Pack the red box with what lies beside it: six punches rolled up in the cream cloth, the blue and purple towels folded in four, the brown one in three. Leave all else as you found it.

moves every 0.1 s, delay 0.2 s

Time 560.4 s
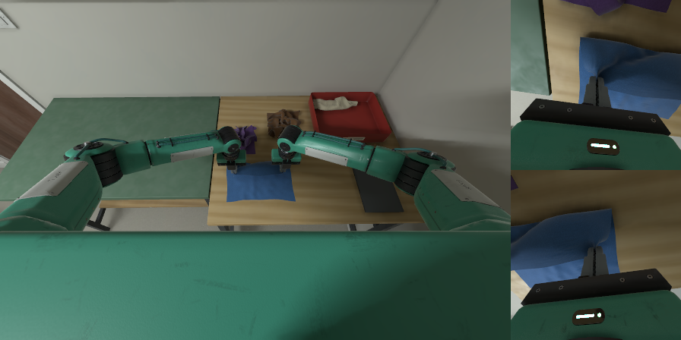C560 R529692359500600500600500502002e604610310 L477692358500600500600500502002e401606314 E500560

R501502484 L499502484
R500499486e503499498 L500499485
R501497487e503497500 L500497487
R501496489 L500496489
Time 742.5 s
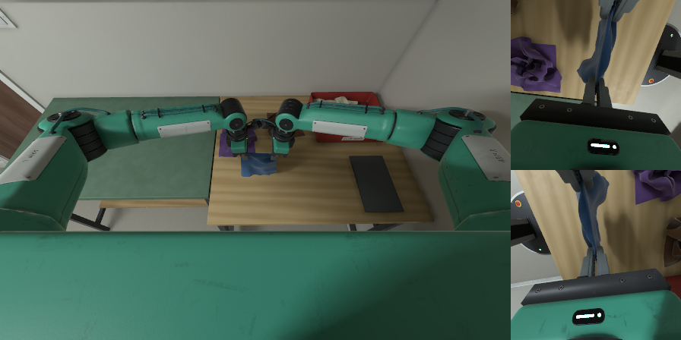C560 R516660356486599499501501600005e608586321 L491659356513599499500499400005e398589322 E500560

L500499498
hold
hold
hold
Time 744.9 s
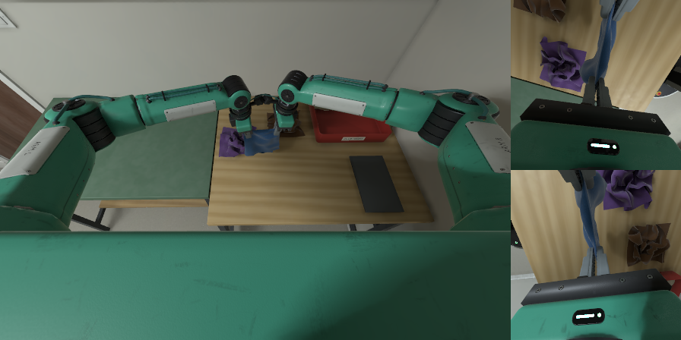C560 R519650379486599508486490599005e604579326 L494650377514598512513510401005e404585327 E500560

R508495529505495500500 L508495526504496500500
R508495530504496500500 L508495526505495500500
R508496530504496499500 L509496525505495499500e519496506
R508496529505496499500 L509496525505495499500
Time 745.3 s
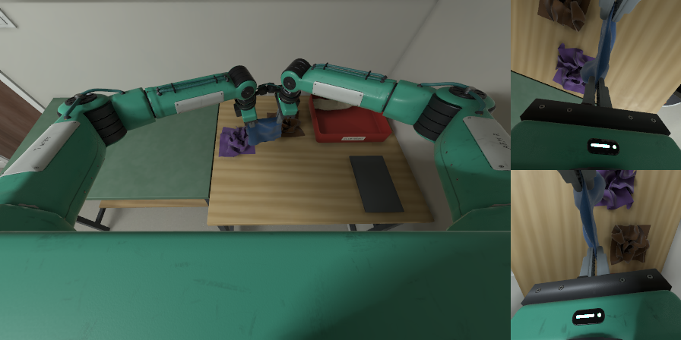C560 R522648393486598513479484596005e601577327 L498647388513597519520516403005e411583329 E500560

R508497528505495500500 L509497524504496500500
R508497527504496500500 L509498523504496500500
R508498526504496500500 L509498522504496500500
R507498525504496500500 L508498520504496500500
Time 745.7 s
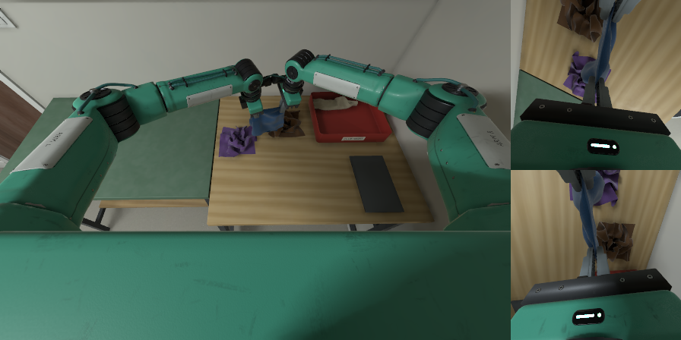C560 R525647406485597518473478594005e597576329 L502646399512596525527522406005e419582332 E500560

R507499522504496499500 L508498519504496500500
R506499521503497499500 L507499518504496499500
R506499519503497500500 L507499515503497499500
R505499517503497500500 L506500513503497500500
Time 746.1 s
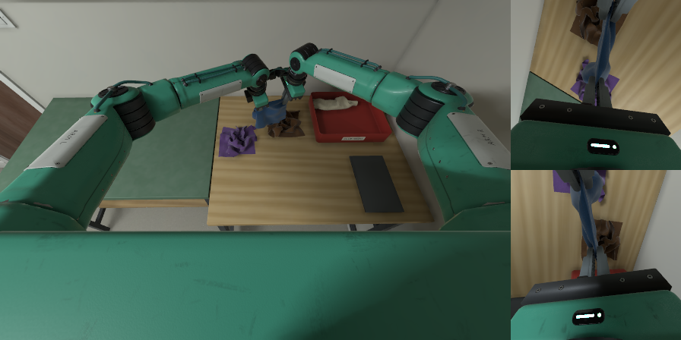C560 R529647417484596522467474591005e592577331 L505646409510595531532526409005e428582333 E500560

R505499514503498500500 L505499512
R504498511502499500500e487498503 L504499509502498500500
R502498505502499499500 L501498504
R500498501 L500499500
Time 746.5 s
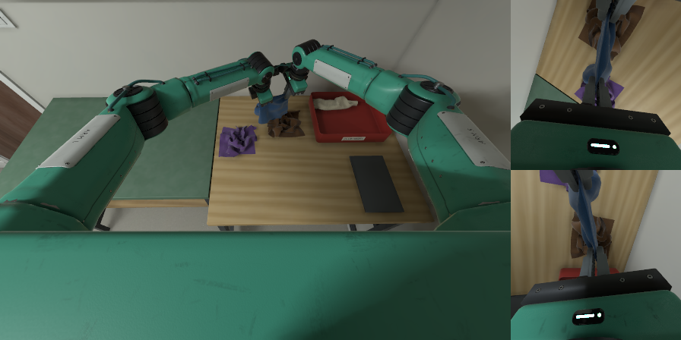C560 R531647425483595525464471588005e587577332 L509647415509593535536529411005e435582333 E500560

hold
hold
hold
hold
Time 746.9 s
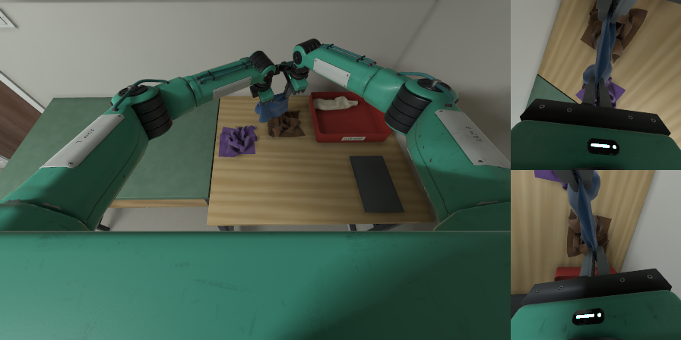C560 R532647427484595526462470588005e586576332 L509647417509593536537530412005e437581333 E500560

hold
hold
hold
hold
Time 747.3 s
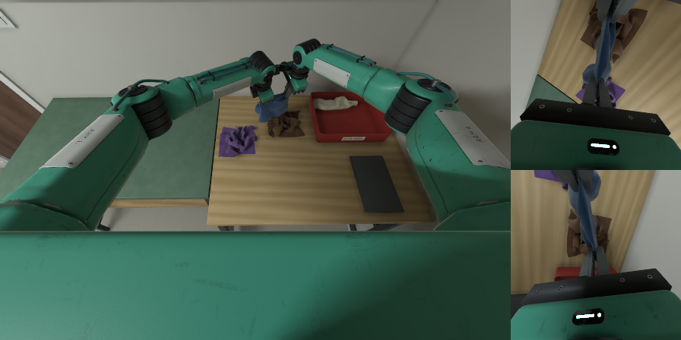C560 R532647427484595526462470588005e586576332 L509647417509593536537530412005e437581333 E500560

hold
Re493512499
Re491520497
Re490522496
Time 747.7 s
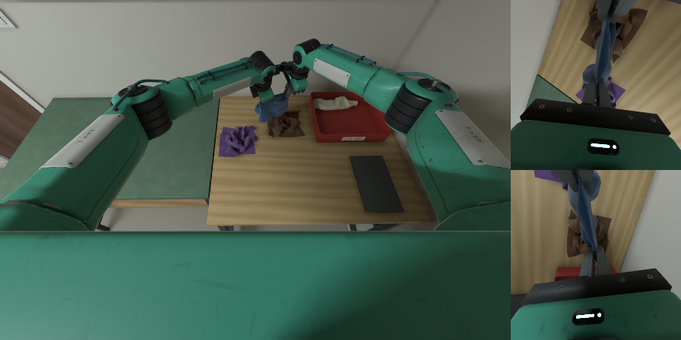C560 R532647427484595526462470588005e586577332 L509647417509593536537530412005e437582333 E500560

Re488521496
R499499498500500500500e487521496
Re486519496
Re485518496
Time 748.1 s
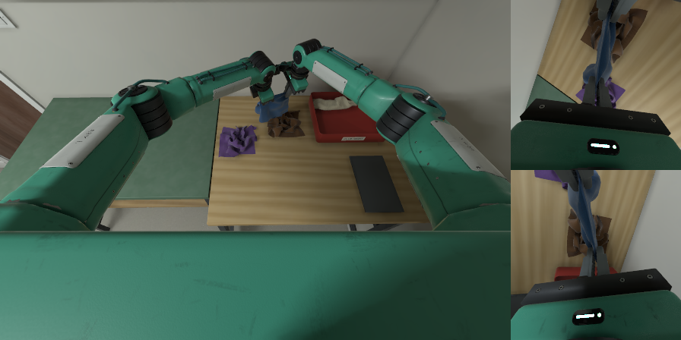C560 R532647427484595526462470588005e585585330 L509647417509593536537530412005e437582333 E500560

Re483518496
Re483516497
hold
hold
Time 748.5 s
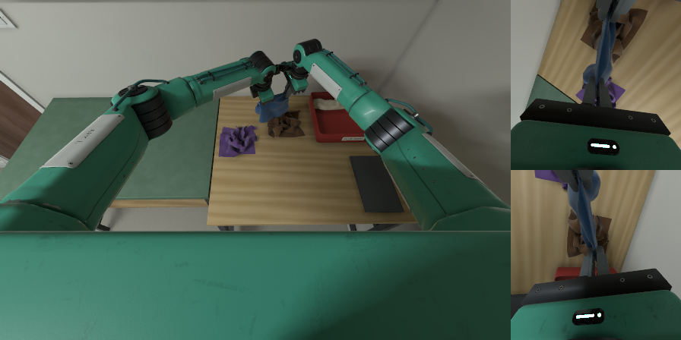C560 R532647427484595526463470588005e581594328 L509647417509593536537530412005e437582333 E500560

hold
hold
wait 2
B505498495
R500499498 B512495488
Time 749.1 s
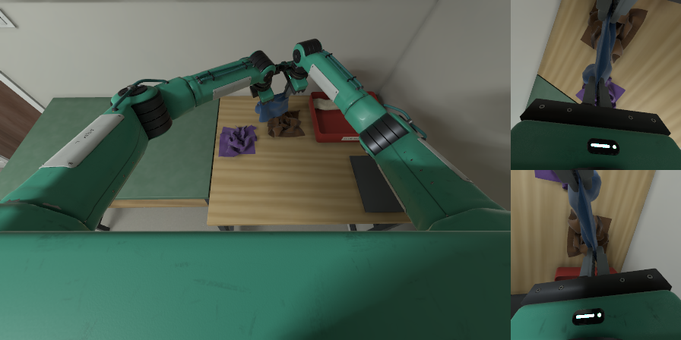C560 R532647427484595526463470588005e579596327 L509646417509593536537530412005e437581333 E500560

B521492480
B528488472
B535485465
B540483460
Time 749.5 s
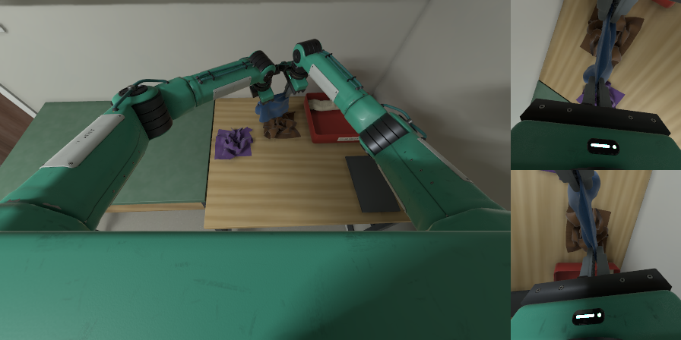C560 R532646428484595526462469588005e580596329 L509646418509593536537530412005e438582335 E500560

B544481456
B546479453
B547479453
L500498498 B547480453
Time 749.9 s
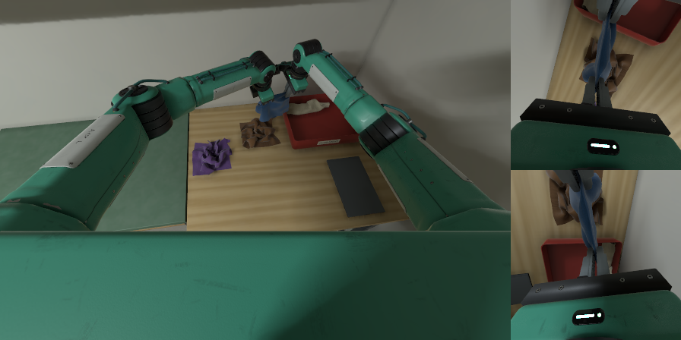C560 R532647427484595526463470588005e582596328 L509647417509593536537530412005e440581337 E500560

B545481454
B541482458
B536484463
R499497497 B531487469
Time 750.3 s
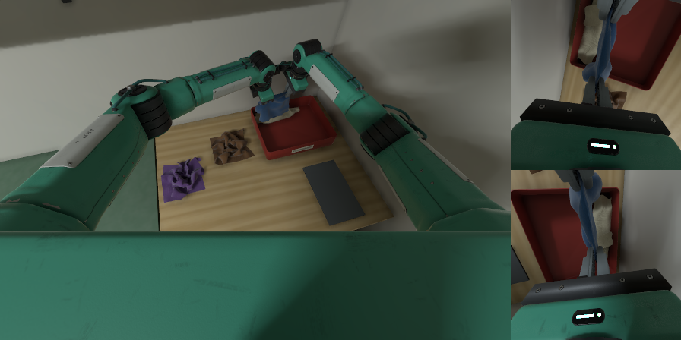C560 R532647427484595526463470588005e579596326 L509647417509593536537530412005e436581333 E500560

B523490477
B516493484
hold
hold
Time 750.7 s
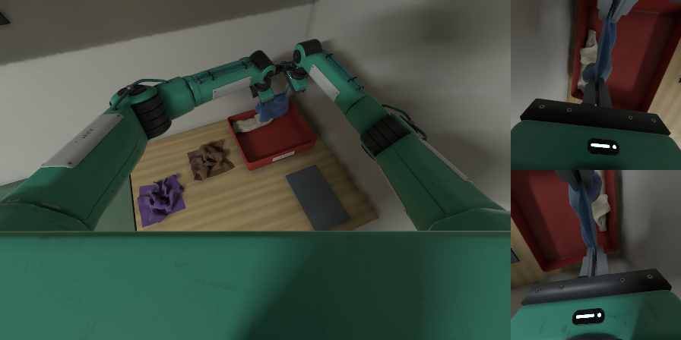C560 R531647426483595526463470588005e579596326 L509647416509593536537530412005e435581332 E500560

hold
hold
hold
hold
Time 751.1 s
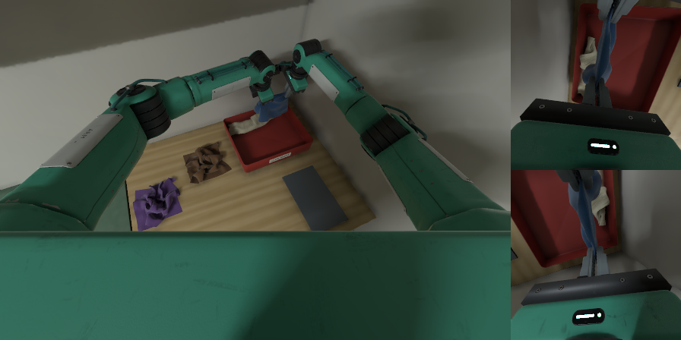C560 R531646427484595526462469588005e580596327 L509646417509593536537530412005e436581334 E500560

hold
hold
hold
hold
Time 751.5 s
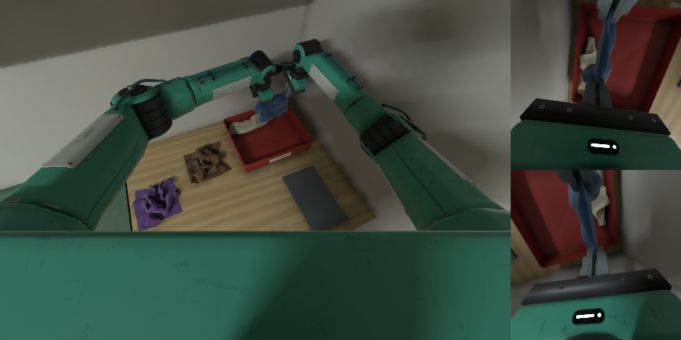C560 R531647427484595526463470588005e579596327 L509647417509593536537530412005e436581333 E500560

hold
hold
hold
hold
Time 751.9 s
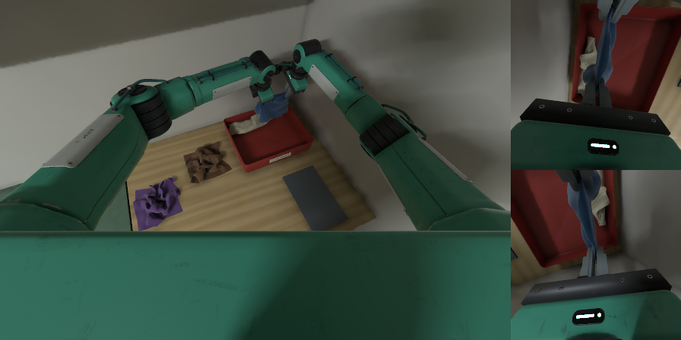C560 R532647427484595526463470588005e579596327 L509646417509593536537530412005e437581334 E500560

hold
hold
hold
hold
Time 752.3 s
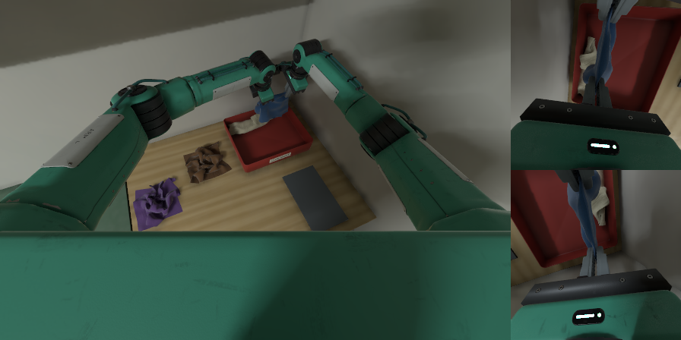C560 R532647427484595526463470588005e579596327 L509646417509593536537530412005e436581333 E500560

hold
R501502502501500500500 L500502502501500500500
R502507505 L501507505502500501500
R503511508502500501500 L502511508502500501500
R503513509503500501500 L503512509502500501500
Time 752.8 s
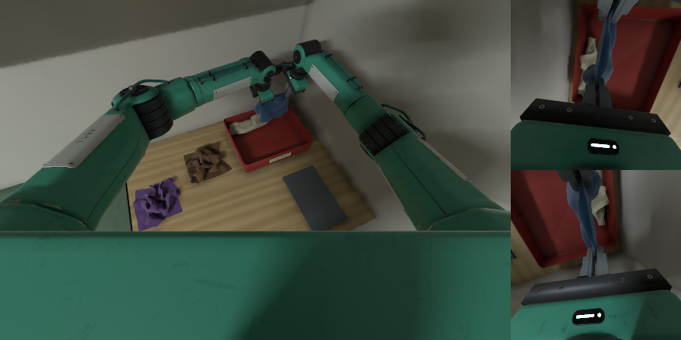C560 R532648428484595527462469587005e579596327 L509647418509593536537531412005e437582333 E500560

R504515508503500501500 L502514509503500501500
R503516507503500501500 L502516507503500501500
R503518506503500501500 L501517506503500501500
R503518506503500501500 L502517505504500501500
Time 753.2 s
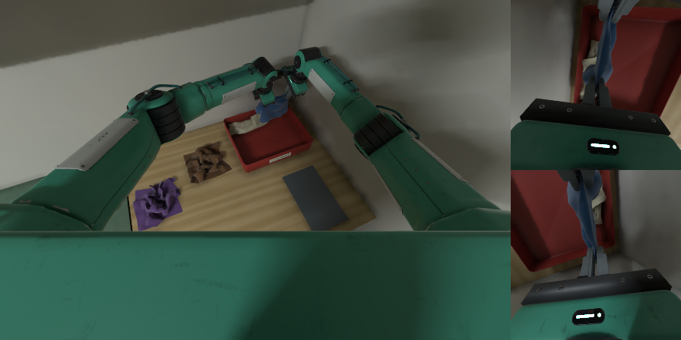C560 R533654432482594530463465586005e576596327 L511654422507592539536534413005e444584332 E500560

R503517504503500501500 L502517504504499501500
R502516502503500501500 L501517502503499501500
R502515501 L501513500502500501500
R501511500502500501500 L499510499502500501500
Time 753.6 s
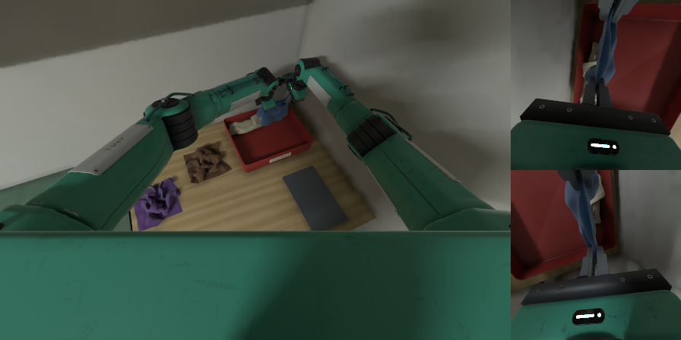C560 R535663435480592533463461585005e572597327 L512662425506590543537539415005e451587330 E500560

R500505498 L499506498
hold
hold
hold
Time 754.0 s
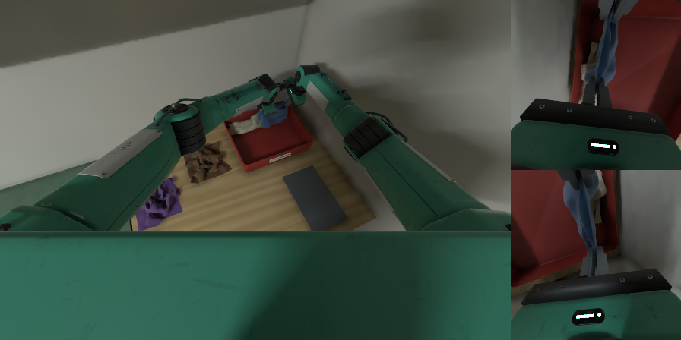C560 R535667436479591535464459584005e570598327 L512666426505589545536541416005e456590329 E500560

hold
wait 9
R500499498
R500501497 L499500496
R500502496 L499502495
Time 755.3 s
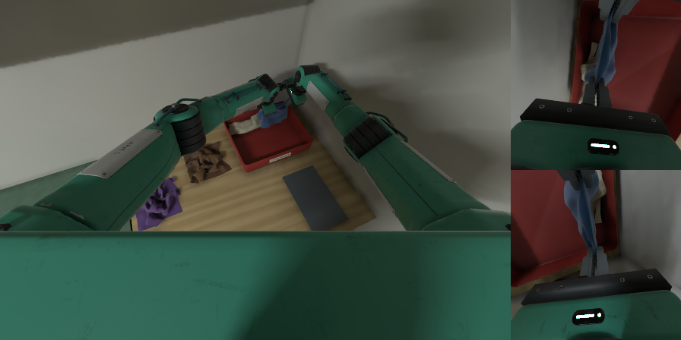C560 R535667436479591535464459584005e570599327 L512666426505589545536541416005e456590329 E500560

R501503495499501499500 L499504495
R501503495 L500504495499500500500
R501503495 L500503495
R502503494 L500502494
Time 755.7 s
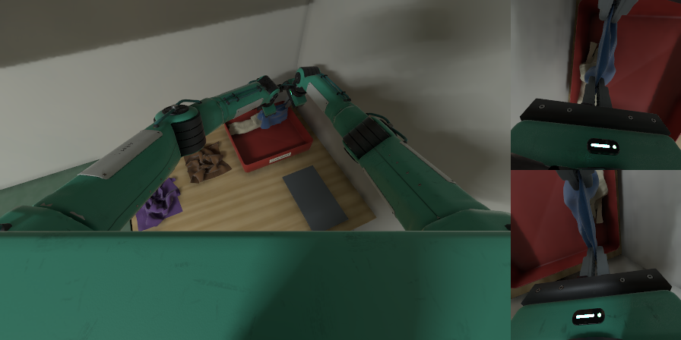C560 R535669435479592535464460584005e569599327 L513667425505589545536541416005e456591328 E500560

R502502494 L500503493500500499500
R501502494 L500503493
R501503494499500500500 L500503494
R502503494 L500503494499500500500
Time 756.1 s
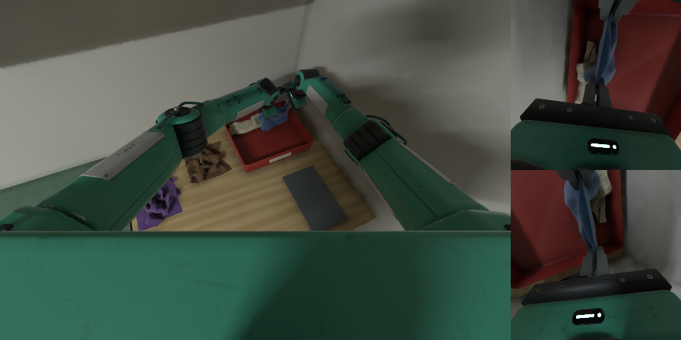C560 R536670434480592534464460585005e571600326 L513670424505590544536540416005e456592328 E500560

R502502494 L500502494
R502503493500500499500 L501501493
R502502493 L500501493
R502501493499500499500 L500502493
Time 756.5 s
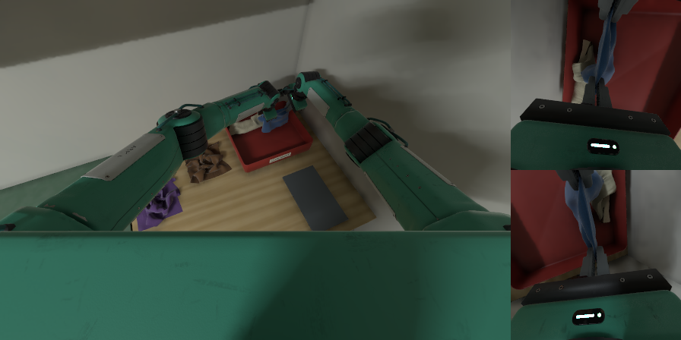C560 R537672432480592533464461585005e572602325 L514672422506590543536538415005e457593327 E500560

R501501494 L500502493499500499500
R501502494 L500502493
R501502493 L500502494
R502502493 L501501493
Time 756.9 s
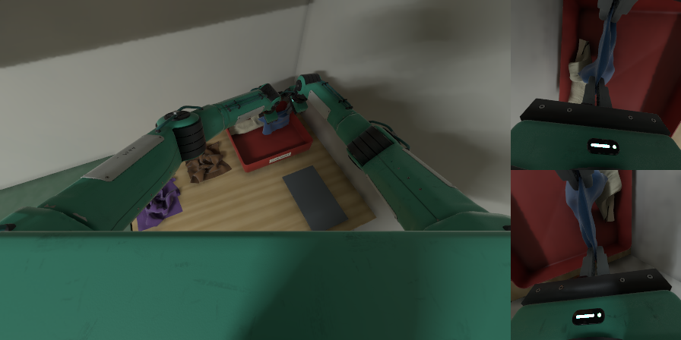C560 R537674430481593532464463585005e574603324 L515673420506590543537538415005e455594327 E500560

R502501494499500500500 L501501493
R502501494 L500501493499500500500
R501501494 L500502493
R502502493500500499500 L501502493
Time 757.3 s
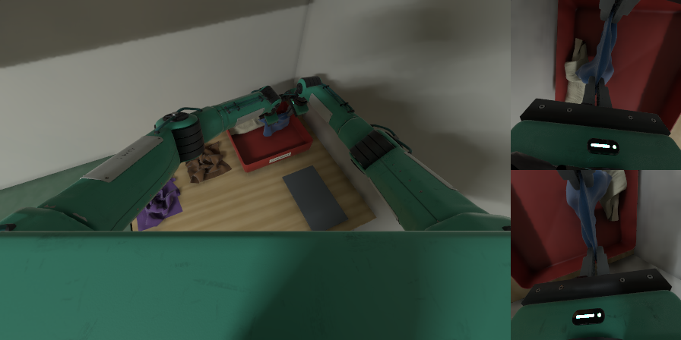C560 R538675428481593532463463585005e575605323 L516674419506590542537537415005e454595327 E500560

R502502493 L501502493
R502502493 L500501493
R501502494499500500500 L500501493499500499500
R501502495 L500502494
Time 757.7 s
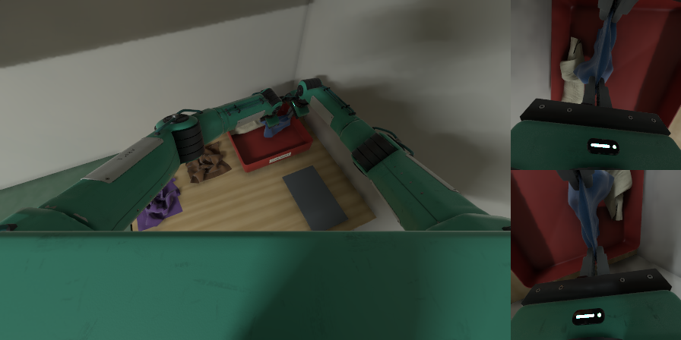C560 R539676426481593531463464586005e578607321 L516676417506591542537537414005e454596326 E500560

R502502495 L500502494e505499500
R502502494500500499500 L501502494
R502502493 L501501494
R502502494499500499500 L501502493499500500500
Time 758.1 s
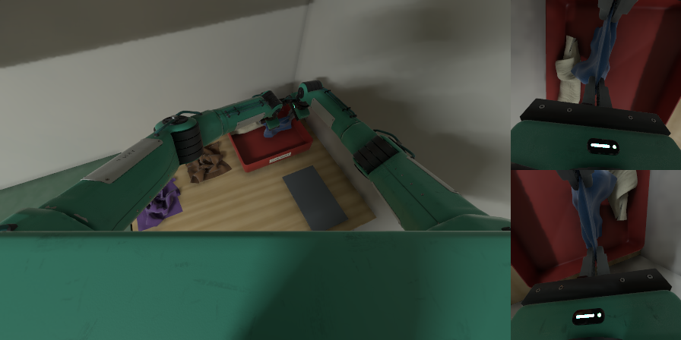C560 R540678424481593530463465586005e579608320 L517678414507591541537535414005e454596326 E500560

R501502494 L500501494
R501502495 L500502494
R501503494 L500502494
R501502495500500500500 L501502494499500499500
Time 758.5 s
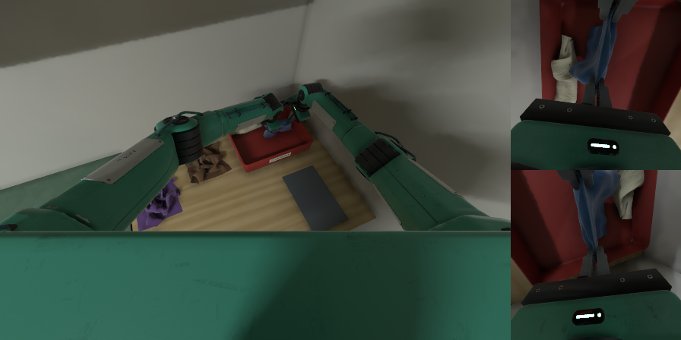C560 R541680422482594529463466586005e580609319 L518679413507591540537535414005e453597326 E500560

R502502495 L500502494
R502503495499500500500 L500503494
R502503494 L500503494
R501502494 L500503494
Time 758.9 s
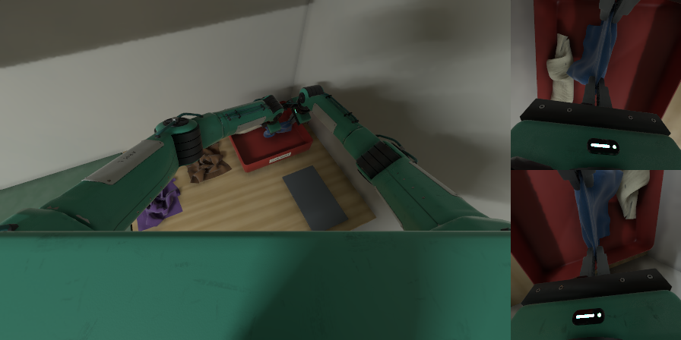C560 R541681421482594529463466586005e581611318 L519680411508592539537533413005e453598326 E500560

R501502494500500499500 L500502494499500500500
R501502495 L500502494
R501503495499500499500 L500502495
R501503495 L500503494
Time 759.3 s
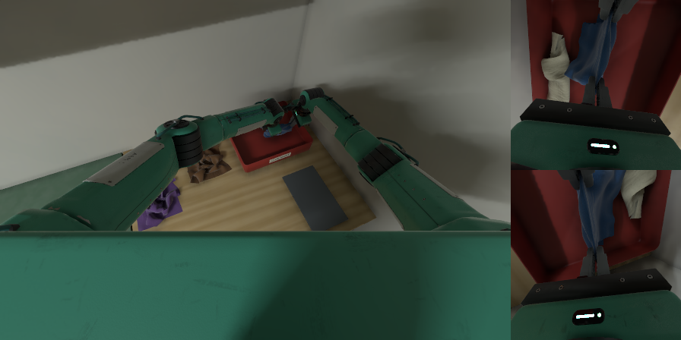C560 R542683419482594528463467587005e583612317 L519682409508592538537533413005e453599325 E500560

R501503495 L500503494500500499500
R502503495 L501503494
R502503495 L501502495499500500500
R502503495 L500502495
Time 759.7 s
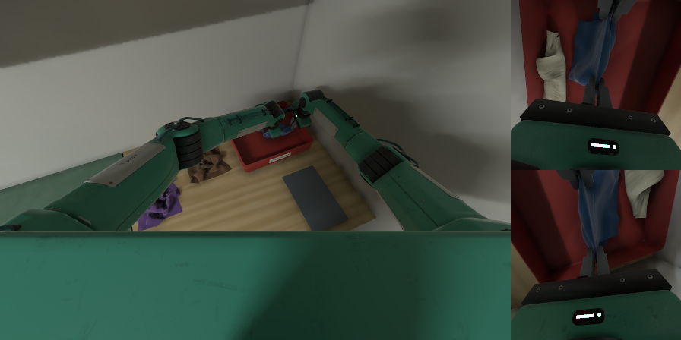C560 R543685417483595527462468587005e583613316 L520684407508592538537532413005e453600325 E500560

R501503495499501499500 L500503494
R501502495 L500503494
R501502495 L500503495499500499500
R501503495 L500502495
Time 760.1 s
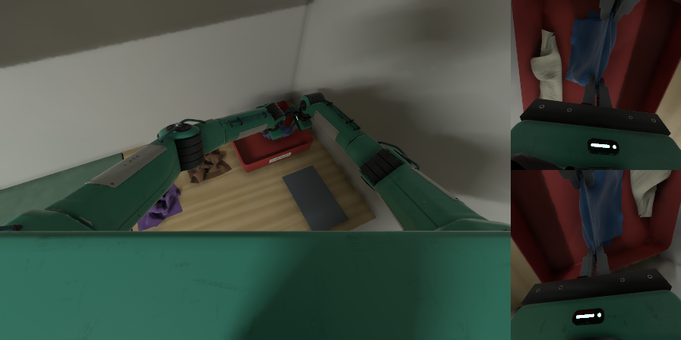C560 R544687416483595527462468587005e584614315 L521686406508593537537531413005e454601324 E500560

R501503495499500500500 L500502494
R501503495 L500502494
R501503495 L500503495
R502503495 L501503495
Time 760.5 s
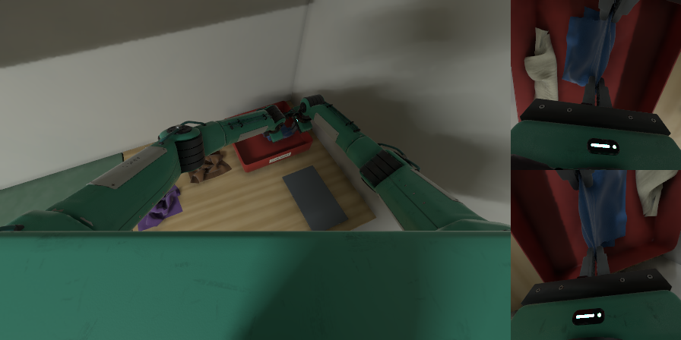C560 R544689414483595526463470588005e584615314 L521688404509593536538530412005e454602323 E500560

R502503495500500499500 L501503494499500500500
R501503495 L500503494
R500503495499500500500 L499503495
R501503495 L499503495500500499500
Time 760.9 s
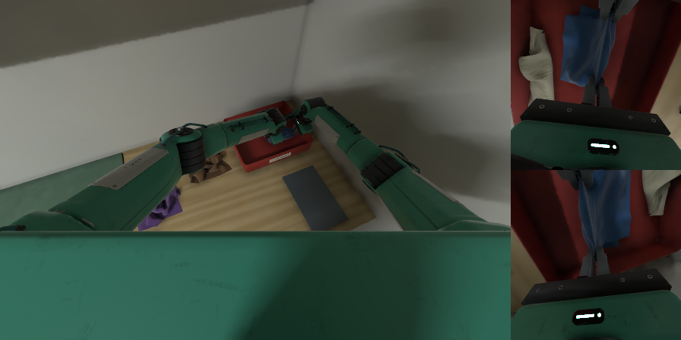C560 R545691412484595525463470588005e585616313 L522690403509593535538530412005e455603323 E500560

R501503496 L500503495
R501503496500500499500 L500503495499500500500
R501503495 L500503495499500500500
R501503495499500499500 L500503495
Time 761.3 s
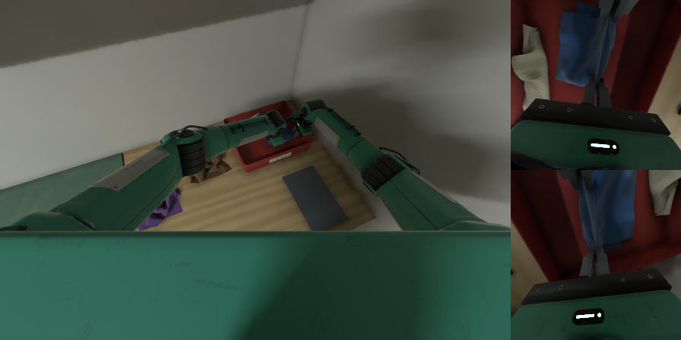C560 R546693411483596524463471588005e586617312 L523692401510593535538529412005e455604322 E500560

R501503496 L500503495
R500503496 L500503495
R501504495 L500503495499500500500
R501504496 L500503495
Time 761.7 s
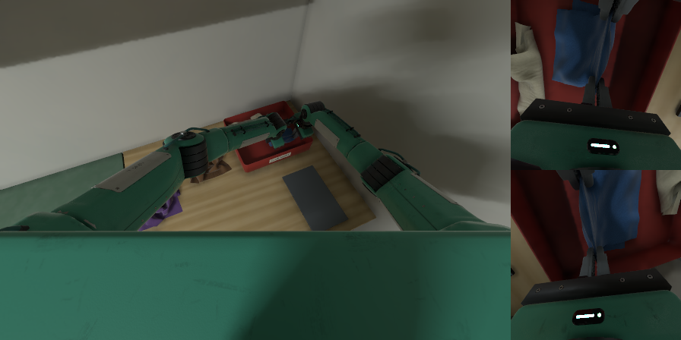C560 R546695410484596523462473588005e586617312 L523694400510593534538528412005e456605321 E500560

R501503496499500500500 L500503495
R501503496 L500504495500500499500
R500504496 L499504496
R500504496500500499500 L499503496499500500500
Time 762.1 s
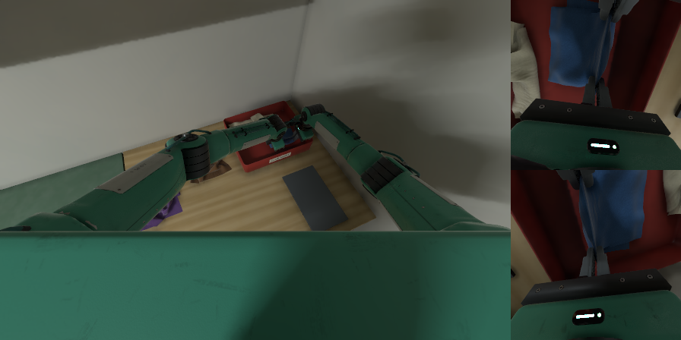C560 R547697408484596523462473589005e586618311 L524696399510594533538527412005e457606320 E500560

R501503497 L500503496499500500500
R501502497
L498500497
hold
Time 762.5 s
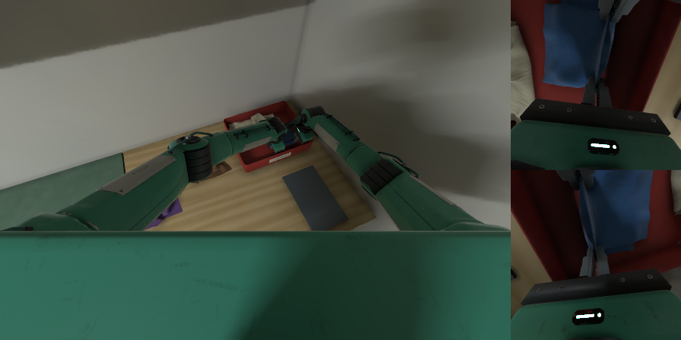C560 R547699407485596522462474589005e586619311 L525698398510594532538526411005e459607319 E500560

hold
R499498499500500500507 L498498499500500500508
R500497499 L499497498
R500496498500500500506 L500496497500500500510
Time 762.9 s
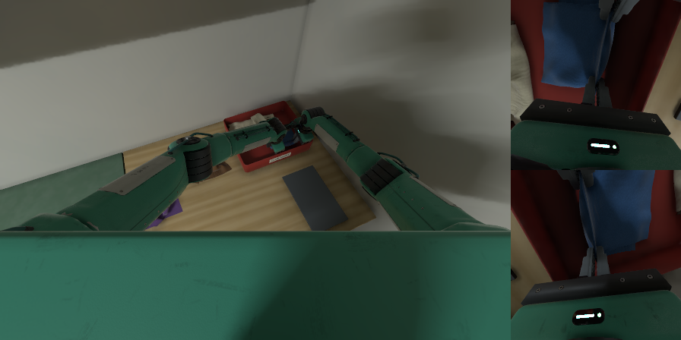C560 R547699407485596522462474589005e586619310 L525698397511594532538526411005e458607319 E500560

R500495497 L500495496
R500495496500500500506 L500494496500500500506
R500495496 L500494496
R500495496500500499506 L500495497500500499506
